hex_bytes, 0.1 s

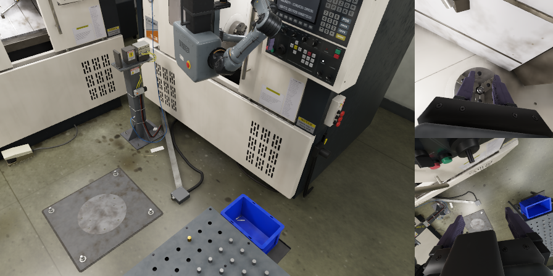R 356 821 1721, 0 100 0, 48 0 -87, 94. L 383 1132 2499, -17 41 90, -45 78 -44, 40. Base. Camera 1660, 2 68 74, 100 -2 0

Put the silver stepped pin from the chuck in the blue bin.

8008008008008008000007C8801813800800800931800800800
